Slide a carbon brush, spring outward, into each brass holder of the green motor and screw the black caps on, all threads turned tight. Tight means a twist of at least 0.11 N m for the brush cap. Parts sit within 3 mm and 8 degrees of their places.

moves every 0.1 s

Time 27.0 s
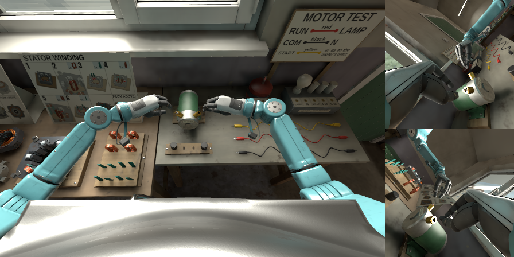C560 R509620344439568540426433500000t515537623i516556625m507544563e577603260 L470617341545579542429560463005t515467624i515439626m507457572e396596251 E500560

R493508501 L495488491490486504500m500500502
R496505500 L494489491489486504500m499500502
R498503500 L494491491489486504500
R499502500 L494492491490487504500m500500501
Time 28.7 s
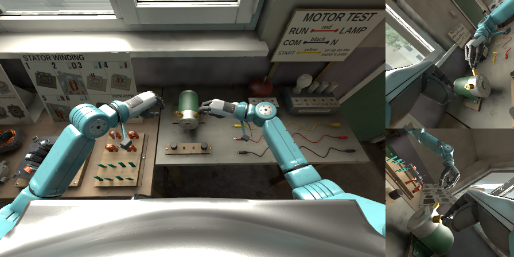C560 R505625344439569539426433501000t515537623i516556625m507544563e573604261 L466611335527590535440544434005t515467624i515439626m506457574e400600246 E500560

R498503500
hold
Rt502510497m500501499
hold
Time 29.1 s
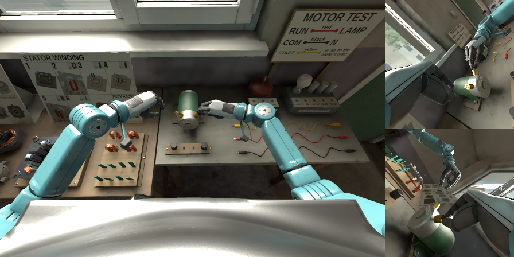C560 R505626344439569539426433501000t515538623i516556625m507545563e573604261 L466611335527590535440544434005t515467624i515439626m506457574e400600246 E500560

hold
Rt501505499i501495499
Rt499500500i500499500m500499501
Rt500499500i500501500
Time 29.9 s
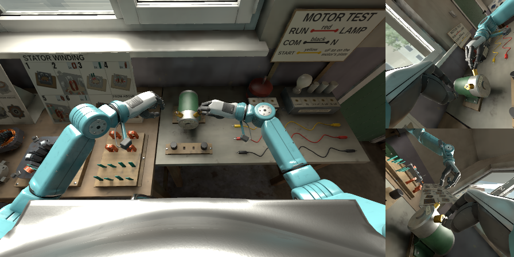C560 R505626344439569539426433501001t515535624i516558624m507544564e573604261 L466611335527590535440544434005t515467624i515439626m506457574e400600246 E500560

Rt500499500i499502501m500500502
R503496500500499499500t500498500m500499505
R509488499499498497500i499502501m500500504
R513482497497496493500t500498500i500501500m499500507
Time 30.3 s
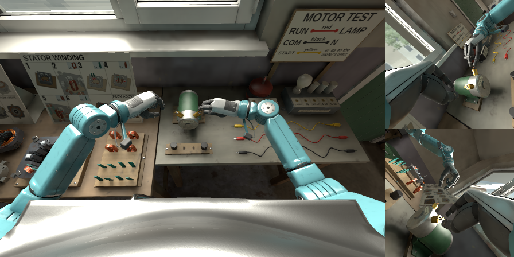C560 R506623344440570538424435501003t515534624i515561625m507543567e575603261 L466611335527590535440544434005t515467624i515439626m506457574e400600245 E500560

R515480495496494489500
R514481493495493486500m500500505
R513482491495492486500
R512483488494492486500
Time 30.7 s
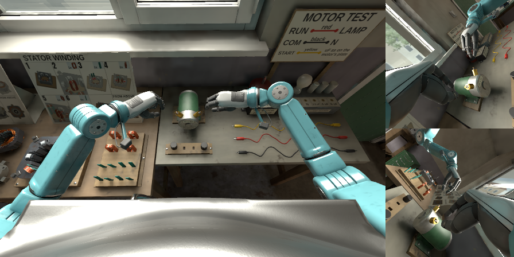C560 R514615340453584526412452496005t515533624i516561625m507543574e585597267 L466611335527590535440544434005t515467624i515439626m506457574e400600245 E500560

R511484486494492486500
R508488488496493489500
hold
R501499499499499499500
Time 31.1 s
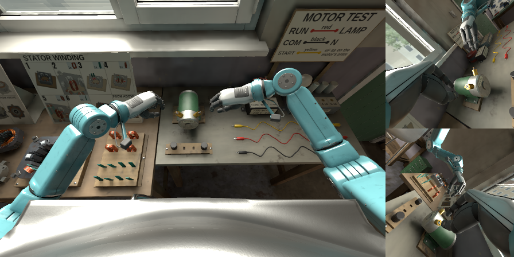C560 R517611336462590519408463491005t515533624i516561625m507543574e590592272 L466611335527590535440544434005t515467624i515439626m506457574e400600246 E500560

R500500500
hold
Lt500502500i500497500
Lt499511502i500486502m499499509
Lt499526502i503473502m498486534
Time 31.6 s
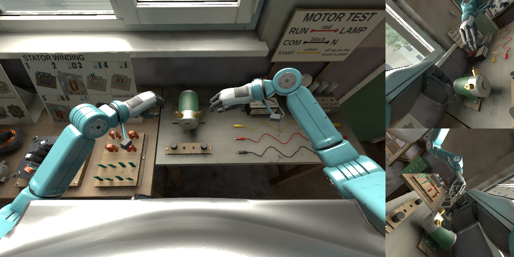C560 R517611336462591519408463491005t515533624i516561625m507543574e590592272 L466611335527590535440544434016t515474626i515430627m506457581e400600246 E500560

Lt500535500i506465499m497457547
Lt501532497i505473497m499443537
Lt501521496i506482496m502458515
Lm503477501
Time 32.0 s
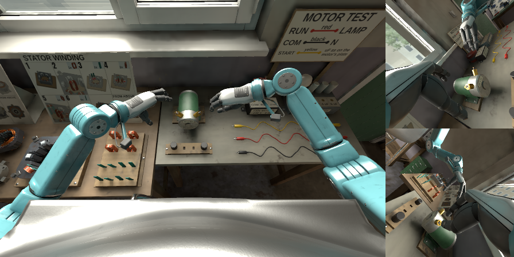C560 R517611336462591519408463491005t515533624i516561625m507543574e590592272 L466611335527590535440544434095t515510624i522396625m505402625e400600246 E500560

Lm502489500
Li501499500
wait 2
Rt500499501i500501501m500500501
Rt500492502i500511502m499500508
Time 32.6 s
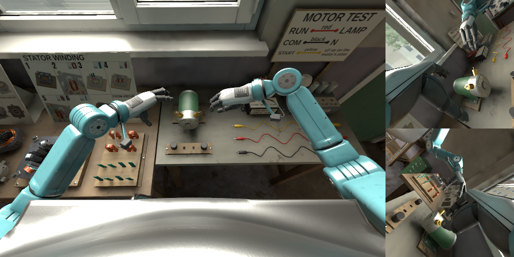C560 R517611336462590519408463491005t515532624i516562626m507543574e590592272 L466611335527590535440544434096t515512623i524394624m507394626e400600246 E500560

Rt500477503i502524503m498506527
Rt500466500i505534500m497537546
Rt501466497i507531496m496560540
Rt501476496i506520496m501548521
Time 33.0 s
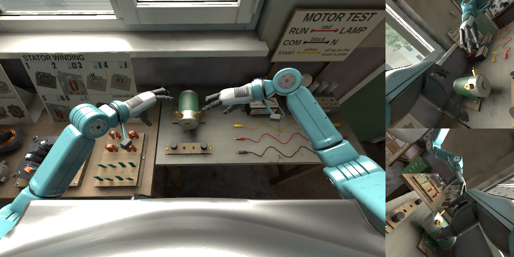C560 R517611336462590519408463491071t515500626i520596627m502576622e590592272 L466611335527590535440544434096t515512623i524394624m507394626e400600246 E500560

Rm504527502
Rm504512499
Rm502507500
hold
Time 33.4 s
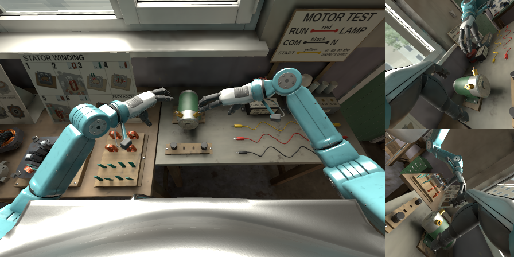C560 R517611336462590519408463491096t516487623i523605625m506606625e590592272 L466611335527590535440544434096t515512623i524394624m507394626e400600246 E500560

hold
R497504495499499497500t500505502i501495501m500494500 L504505495497496501500t500489502i500509501m500505500
R494508489498497494500t500510502i501489501m500488500 L508509489493492503500t500484502i500514501m500511500
R492510486498496493500t500511501i500490500m500488500 L510511486492490503500t500484501i500514501m500511500
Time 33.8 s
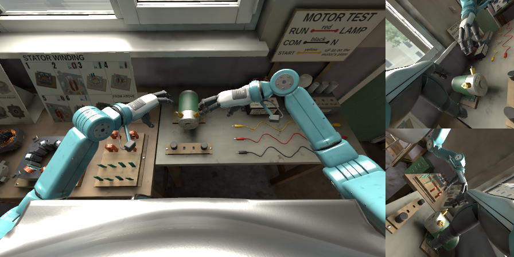C560 R516613334465592517406467490093t516491624i524598627m506600625e590592272 L468614332524592532443540428087t515503624i524403625m506399626e404602244 E500560

R491512485497496493500t499512500i500493499m500488500 L509511486493490503500t500488500i500512500m500511500
R491513485497496492500i500493499m500488500 L509511486493490503500t500489500i500512500m500512500
R491513485497496492500i500490500m500488500 L509512487492490503500t500487500i500511500m500512500
R491513485497495492500t500503499i500489500m500488500 L509512488492490503500t500489500i500511500m500512500
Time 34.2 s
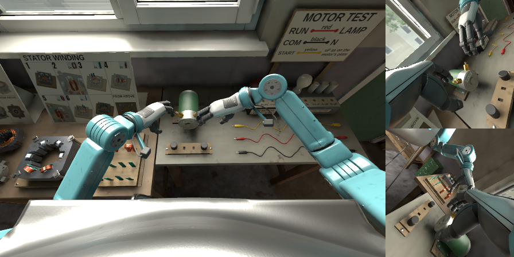C560 R512619327475596511404477485066t515504625i524586626m506585625e588592273 L471619326516596524453529417056t515487625i524419626m506414626e415607239 E500560

R491513486497495492500t500508500i500489500m500489500 L508512488492490504500t500497500i500505500m500512500
R492514487497496492500t500511500i500494500m500495500 L508513488493490504500t500498500i500504500m500505500e519505495
R493516487497496493500t500510500i500495500m500496500 L508514489493490503500t500502500i500501500m500502500e511503499
R494518490497496493500t500509500i500496500 L507516490492490503500t500497499i500504499m500501499e506501503
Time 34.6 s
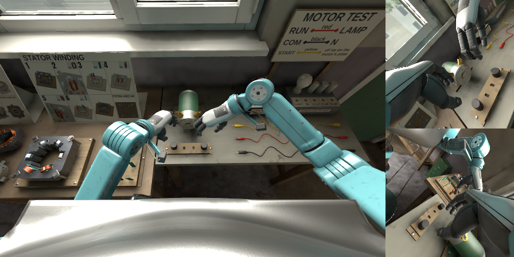C560 R509625321486599506403487479047t515514625i524576626m506575625e585593275 L474624321508599515465517408043t515483625i524425626m506424626e423609237 E500560

R495519493497496492500t500501499i500496499m500497499 L506517492492490503500t500499500i500501500m500503500e504500506
R496519497497496492500t500501500i500499500m500499500 L504518496492490503500t500498500i500501500m500502500e503500509
R498519499497496493500t500501500i500499500 L501520500493490503500t500494500i500503500m500503500e501500511
R499518500498497495500t501506500i500498500m500498500 L500520502494492503500t500498500i500501500m500501500e498499512
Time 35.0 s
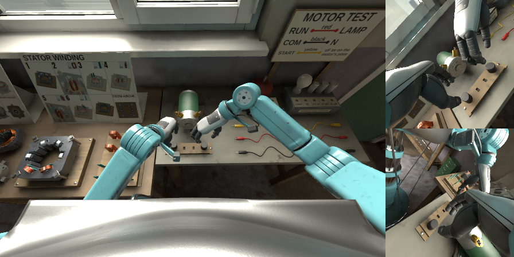C560 R508633319497600501403497474041t515517625i524573625m506573625e580593277 L476632319502600505479505402038t515480624i524428625m506426625e424609241 E500560

R500516500499498497500t500502500i500501500m500501500 L500519501495494502500i500499500e496498510
R500514500t500501500i500501500m500501500 L500517500t500502500e496499505
R500513500 L500514500499499500500e497500499
R500510500 L500510500
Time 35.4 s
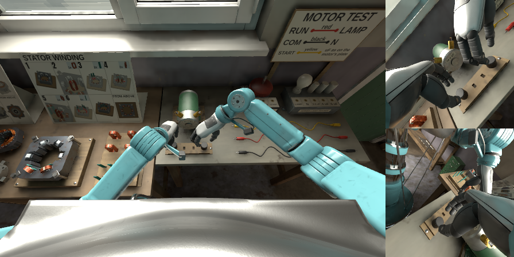C560 R508639319500600500404500472038t515520625i524573625m506573625e579594277 L476639319500600500485500401038t515480624i524427625m506427625e423608243 E500560

R500506501 L500506500
R500503500 L500504500
hold
R500501500
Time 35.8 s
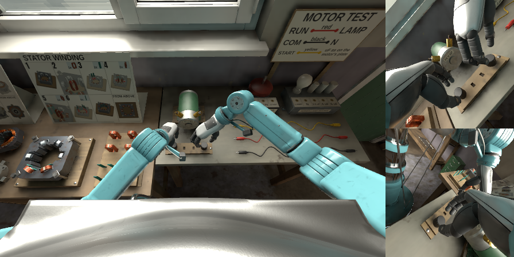C560 R508641319500600500404500472038t515520625i524573625m506573625e578594277 L476641319500600500485500401038t515480624i524427625m506427625e423608242 E500560

hold
hold
hold
R500506500t500501500i500499500m500499500 L500507500t500499500i500501500
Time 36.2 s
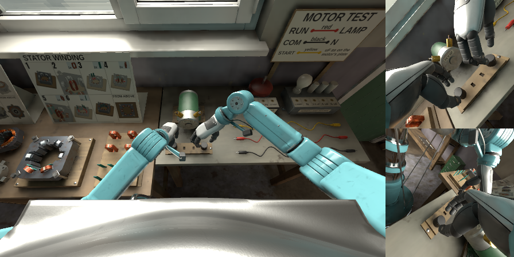C560 R508642319500600500404500472038t515520625i524573625m506573625e578594277 L476642319500600500485500401038t515480624i524427625m506427625e423608242 E500560

R500513500t500502500i500498500m500498500 L500514500t500498500i500502500m500502500
R500516500t500505499 L500516499t500495500
R500514500t500502500i500498500m500498500 L500513499t500498500i500502500m500502500
R500510499t500504500i500498500 L500510500t500496500i500502500m500502500
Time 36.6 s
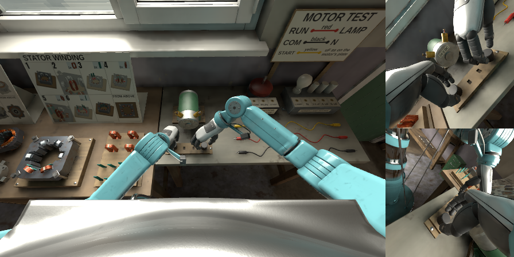C560 R508648319500600500404500472033t515523624i524571625m506571625e577595276 L476648318500600500484500401033t516476624i524429625m506429625e423608241 E500560

R500506500t500508499i500496499m500496499 L500507500t499500500i500501500m500501500
Rt500499500i500499500m500499500
Rt500497500i500501500m500501500
R500500500t500500501i500499501m500498501 Lt500497500i500503500m500503500
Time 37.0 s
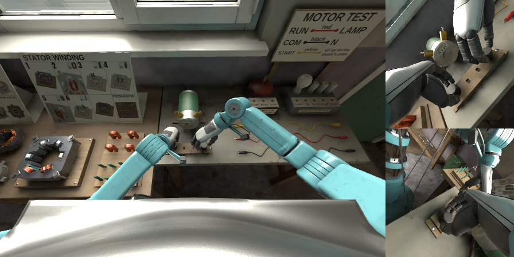C560 R508649319500600500404500472030t515524624i524570625m506570625e577595276 L476649319500600500485500401032t515476624i524430625m506430625e423608241 E500560

Rt500503500i500496500m500496500 Lt500495500i500505500m500505500
Rt500505500i500495500m500495500 Li500505500m500505500
Rt500505500i500494500m500495500 Lt500495500i500505500m500505500
Rt500505499i500498499m500498499 Lt500496499i500502499m500502499
